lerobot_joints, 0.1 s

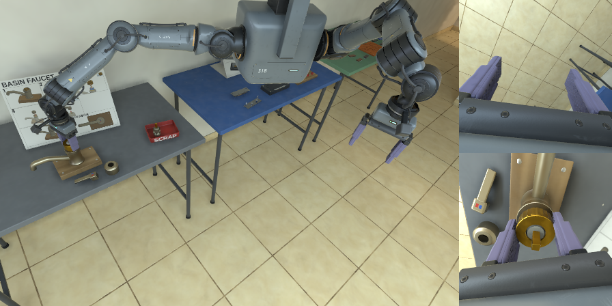R joints 15 98 -76 52 -39 39 -72, 115 -855 126, 0 0 -100, -68 -73 0, 50. L joints 131 -2 -136 54 -75 62 -84, 602 81 494, 0 -9 -100, -68 -73 6, 94. Torso joints 646. Base. Camera 1046 -470 993, -67 22 -71, 20 97 11
{"right_j1.pos": 15.0, "right_j2.pos": 97.7, "right_j3.pos": -76.1, "right_j4.pos": 52.1, "right_j5.pos": -38.5, "right_j6.pos": 39.4, "right_j7.pos": -72.0, "right_grip.pos": 53, "left_j1.pos": 131.1, "left_j2.pos": -2.2, "left_j3.pos": -135.6, "left_j4.pos": 54.2, "left_j5.pos": -75.1, "left_j6.pos": 62.3, "left_j7.pos": -83.9, "left_grip.pos": 100, "t1.pos": 645.8, "forward.pos": 0.0, "left.pos": 0.0, "turn_left.pos": 0.0}

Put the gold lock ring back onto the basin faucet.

{"right_j1.pos": 21.4, "right_j2.pos": 97.2, "right_j3.pos": -80.1, "right_j4.pos": 51.4, "right_j5.pos": -41.3, "right_j6.pos": 38.3, "right_j7.pos": -47.4, "right_grip.pos": 42, "left_j1.pos": 131.1, "left_j2.pos": -2.1, "left_j3.pos": -135.5, "left_j4.pos": 54.3, "left_j5.pos": -75.1, "left_j6.pos": 62.2, "left_j7.pos": -83.9, "left_grip.pos": 100, "t1.pos": 645.8, "forward.pos": 0.0, "left.pos": 0.0, "turn_left.pos": 0.0}
